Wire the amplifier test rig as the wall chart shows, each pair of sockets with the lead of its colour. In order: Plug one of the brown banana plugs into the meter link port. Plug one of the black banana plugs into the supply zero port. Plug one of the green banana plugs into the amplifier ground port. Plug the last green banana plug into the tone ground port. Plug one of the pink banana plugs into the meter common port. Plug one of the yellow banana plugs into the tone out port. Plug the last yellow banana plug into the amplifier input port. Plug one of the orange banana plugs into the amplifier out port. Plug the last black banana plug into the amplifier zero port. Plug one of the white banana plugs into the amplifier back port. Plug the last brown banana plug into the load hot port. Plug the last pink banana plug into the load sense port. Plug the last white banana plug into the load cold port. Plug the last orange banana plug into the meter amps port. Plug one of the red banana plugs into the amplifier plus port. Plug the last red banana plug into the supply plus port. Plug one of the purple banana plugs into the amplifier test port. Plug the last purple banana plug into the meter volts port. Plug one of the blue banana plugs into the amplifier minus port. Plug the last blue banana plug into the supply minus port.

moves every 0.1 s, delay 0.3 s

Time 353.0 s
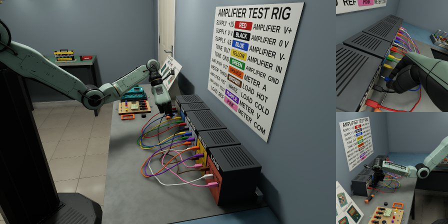C526 R504624496528595516513513402000t521544649i521570650m509554576r486552567e411591470

R504499500
Rt502510497
Rt503512496i502488496
Rt503514496i502487496
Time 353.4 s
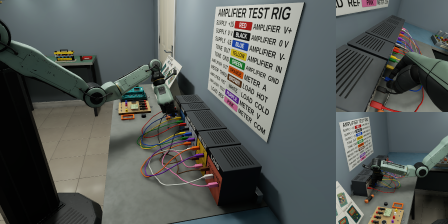C526 R506624497527595516513513402000t520544649i521570650m509554576r486552567e414589471

R502500500500500501500t504516494i503484494
R504499501499499504500t503518494i503482494
R507498501499499506500i503481493
R508497500499499505500t504518494
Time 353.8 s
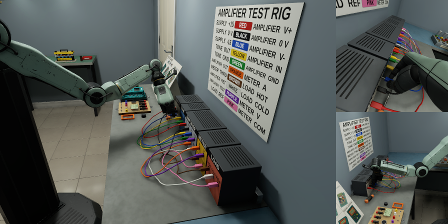C526 R507624497527595516513513402000t520545648i521570650m509554576r486552567e414589471

R507498500499500504500
R504500500
R504501501
R504501502
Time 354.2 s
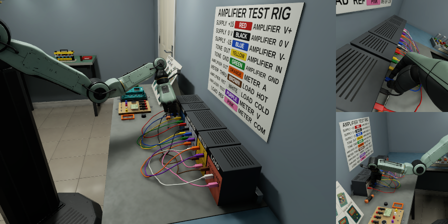C526 R508623497520597515513512402000t519545648i521570650m509554576r486552567e418584472

R505500502
R505500502
R504500501501500499500t504513496i502485495
R502501500502501493500t502504499i501495499
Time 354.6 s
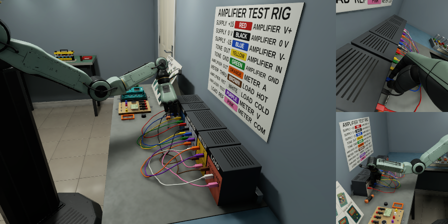C526 R509623497518597514513512402000t518546648i521571651m509554576r486552567e420582473

R500502500504502487500t501500500i500501500
R498502500505502484500t501499500
R497502499505503484500
R496502499504504484500t501499500i500500499
